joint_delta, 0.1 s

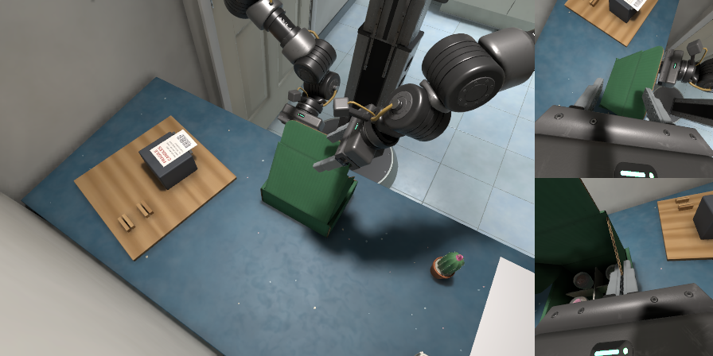R joints 75 -3 -116 86 -51 -75 -12, 609 15 128, 89 3 -46, 3 -100 -2, 3. L joints 97 32 -103 79 -49 24 -113, 646 148 291, 12 -57 -81, -98 -18 -1, 70. Torso joints 894. Base. Camera 1019 296 857, -39 -32 -86, -58 81 -4

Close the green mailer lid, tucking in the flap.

R500499500498501504499502 L501458475442495559436500 B500500500
